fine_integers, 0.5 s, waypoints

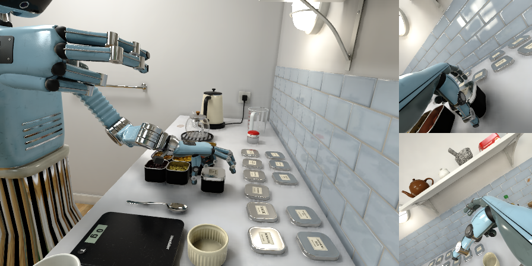R 443 -244 403, 33 90 -28, 94 -31 12, 108, tips 16 23 126, 26 155 127, 7 155 127, -9 63 71, -21 61 63. L 605 89 54, 26 9 -96, -91 -30 -27, 108, tips 16 -23 127, 25 -155 127, 7 -156 127, -9 -63 72, -20 -61 63. Camera 640 -619 415, -11 95 -30, 99 13 3
44272,-24446,40318,-16541,-13166,-13556,10800,1611,2297,12635,2582,15521,12734,653,15509,12730,-920,6307,7129,-2065,6057,6291,60471,8864,5439,-23600,17001,-2324,10800,1612,-2321,12652,2540,-15514,12715,701,-15566,12697,-941,-6332,7184,-2043,-6063,6265

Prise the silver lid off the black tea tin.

44333,-24413,40233,-16544,-13152,-13560,10800,1607,2282,12634,2491,15525,12730,653,15508,12731,-999,6333,7116,-1946,6065,6368,60247,9045,5439,-20965,20319,-2940,10487,1612,-2821,12652,2536,-14911,12722,700,-14868,12695,-932,-6248,7113,-1978,-6074,6272
